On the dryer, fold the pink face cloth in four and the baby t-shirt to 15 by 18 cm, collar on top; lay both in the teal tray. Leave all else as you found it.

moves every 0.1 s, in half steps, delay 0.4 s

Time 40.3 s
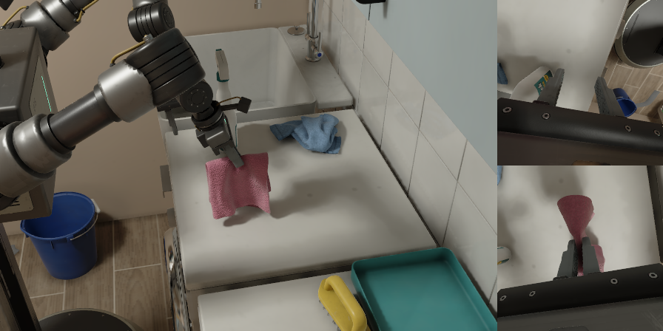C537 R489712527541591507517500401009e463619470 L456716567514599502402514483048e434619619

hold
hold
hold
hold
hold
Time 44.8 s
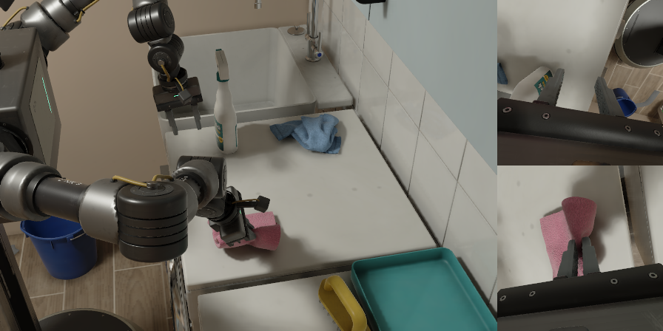C537 R495735495537586536517532407009e461650412 L456716567514599502402514483048e434619619

R526434507483500497500
R536434505483500497500
R541438502483500497500
R543448501483500497500
R545458499483500495500
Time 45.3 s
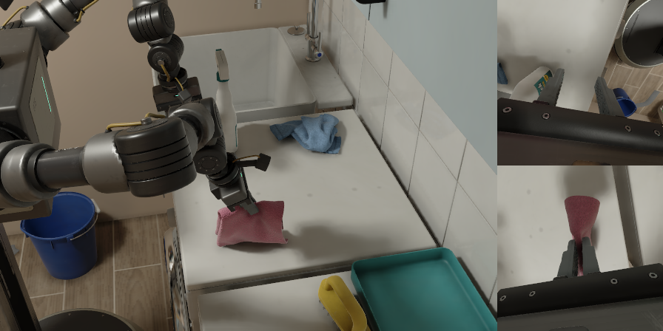C537 R497719498539590522517516403009e463632426 L456716567514599502402514483048e434619619

R547470499e497476535
R549476498e499486523
R550480496498500498500e503498514
R552484493e505504513
R558486494
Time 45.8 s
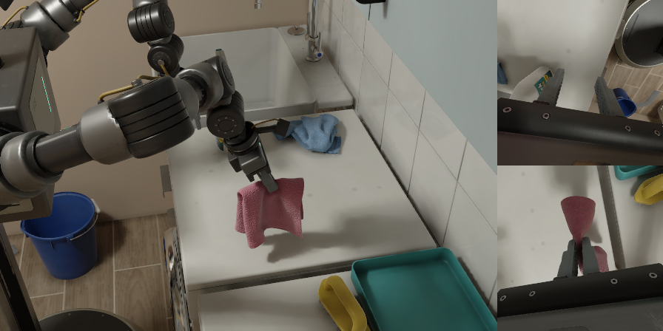C537 R508705498541591509518502402009e461622437 L456716567514599502402514483048e434619619

R562486493
R566488493
R569490490
R573492489
R573494487
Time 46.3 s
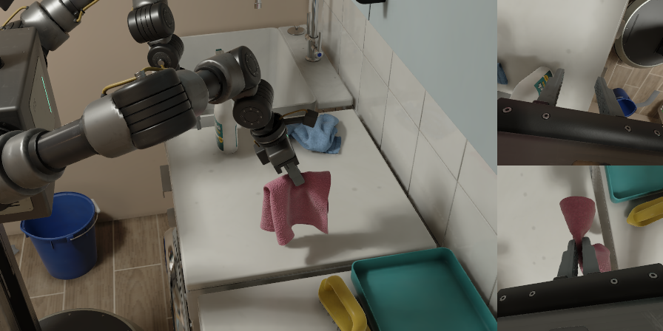C537 R522701497541591508518500402009e462621441 L456716567514599502402514483048e434619619

R563496489
R545498493
R524498495
hold
hold
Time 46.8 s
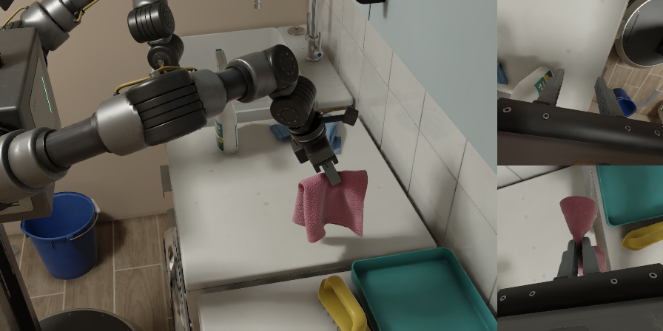C537 R540699494541591508518501402009e465624448 L456716567514599502402514483048e434619619

hold
hold
hold
R499500496 B500500501
R499500494 L498500502 B500500503
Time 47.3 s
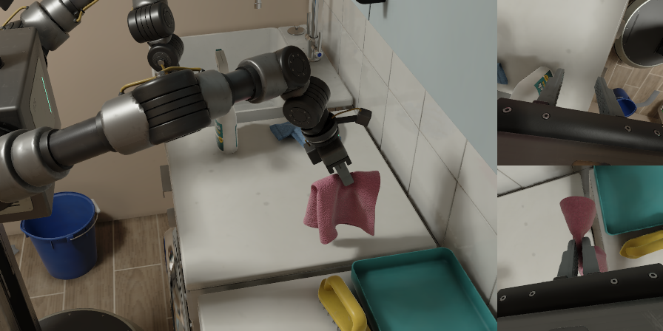C537 R545699493541591508518500402009e467626451 L456716567514599502402514483048e434619619

R498498492 L497500505500498500500 B500500505
R498498492498502500500 L495500507 B500500508
R498498488 L495500507500498500500 B500500510
R497500484498504500500 L495500507500498500500 B500500512
R497500476 L497500507 B500500513
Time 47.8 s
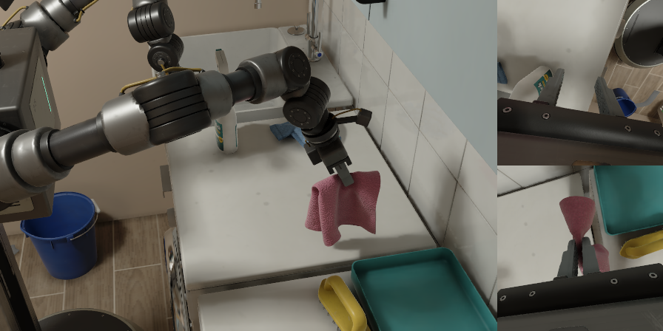C537 R545699493541591508518501402009e467626451 L455716568514599502403514482048e433619620

R496500470500504500500 L497498507500498500500 B500500515
R495500464500506500500 L497498505 B500500516
R494500462500506500500 L497500505 B500500518
R493498458500506498500e491490467 L497500505500498500500 B500500519
R493498455500506500500 L495500507 B500500521
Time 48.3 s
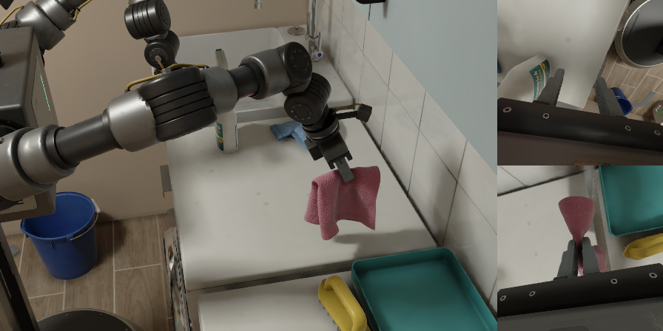C537 R545699496541591508519500402009e469626452 L452716574514599503404514477048e429619624

R493498448498506500500 B500500522
R493500444498508500500 L497500505500498500500 B500500523
R493500444500508500500 B500500524
R492500440500508500500 L496500503 B500500525
R491500437498510500500 L496500503 B500500525
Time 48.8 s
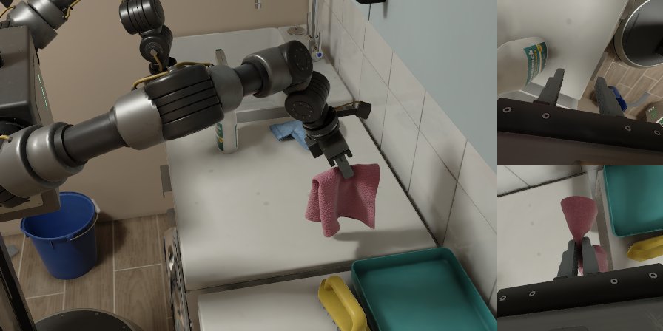C537 R546699499541591509521500402009e472625451 L448716582513599504406514469048e421619630

R491500435498510500500 B500500525
R493498434500510500500 B501500525
R492500432500510500500 B501500525
R492500432498510500500 B500500525
R492500432498510500500 B500500525
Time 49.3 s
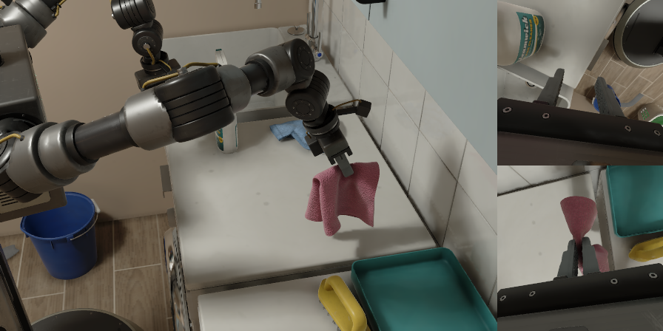C537 R546699501541591509521500402009e476625450 L441716591513599505409514460048e411619637

R491498435500510500500e484498450 B500500524
R491500435500508500500e483498448 L500498498 B500500522
R493500434498508500500 L502500498 B500500522
R493500436498510500500 L504500497 B500500521
R492500440500510500500 L504500497 B500500520
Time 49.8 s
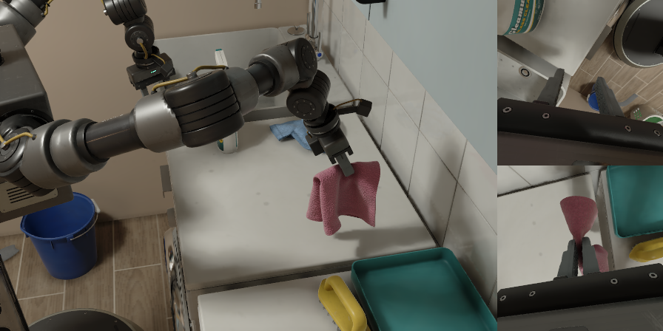C537 R546699501541591509521500402009e479625448 L435716599512599506413514452048e400619642

R493498446500508500500 L502500498500502500500 B500500518
R493498446498508500500 L501500496 B500500517
R494500450498508500500 L503500495 B500500515
R493500455500506500500 L505500497500502500500 B500500513
R493500458500506500500 L505500497 B500500511
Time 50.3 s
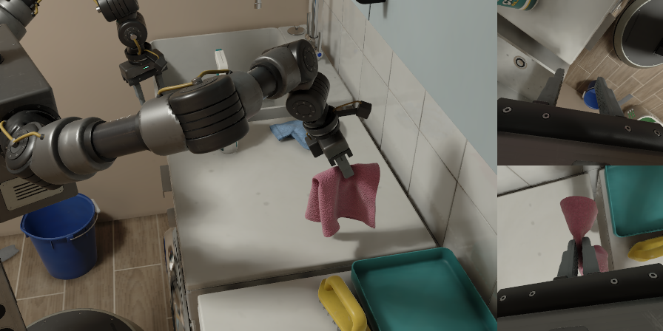C537 R546699499541591509521500402009e481626445 L429716604512599507417514445048e391619645

R496500462 L503500495 B500500510
R495498468498504500500 L503498495500502500500 B500500508
R497500474498504500500 L505498497 B500500506
R498500478 L505500497500502500500
R498500482500504500500 L505500495 B500500501
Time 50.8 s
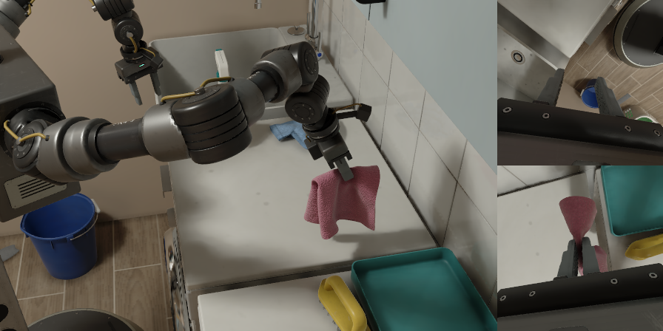C537 R545699497541591509519500402009e482628442 L426716607511599508419514443048e386619646

R497498484 L507500493500502500500
R498500488
R498500492 L502500498
hold
hold
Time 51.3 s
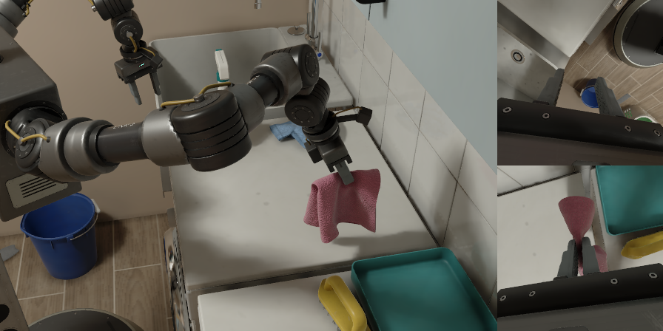C537 R545699494541591508518500402009e482630439 L426716607511599508419514443048e384619645

hold
hold
R511500492
R525500485
R538500476
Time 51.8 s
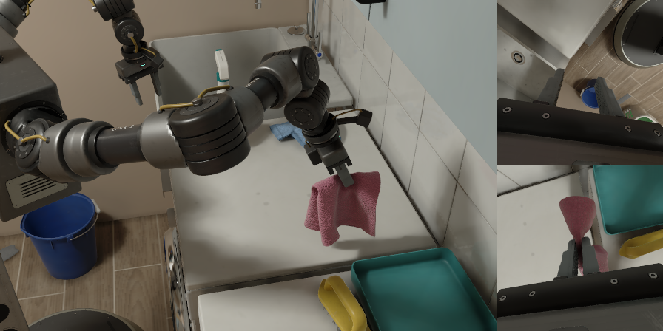C537 R545699492541591508518500402009e482630438 L427716606511599508419514443048e385619645

R545500470
R548500468500502498500e509518502
R549500469
R549502469
R549500469
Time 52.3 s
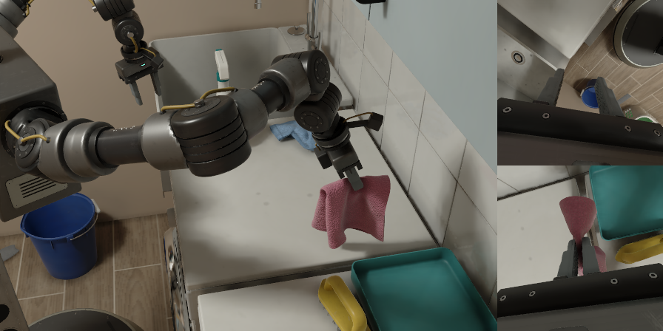C537 R550699489540591508518500402009e482631438 L427716606511599508419514443048e385619645

R549500469e513518514
R549500469
R548502468498502498500
R549500469
R538500476
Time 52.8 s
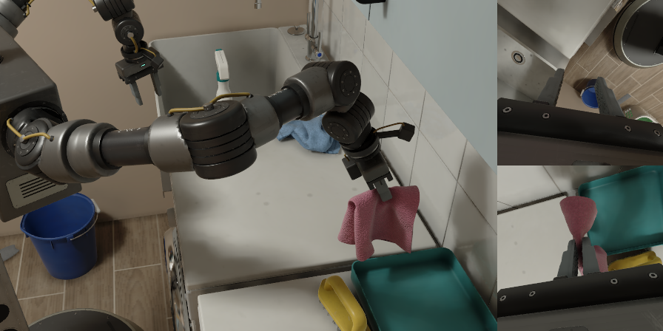C537 R563699480541591508517501401009e485634440 L427716606511599508419514443048e385619645

R527500484e508512517
R514498491
hold
R500498500500500498500
hold
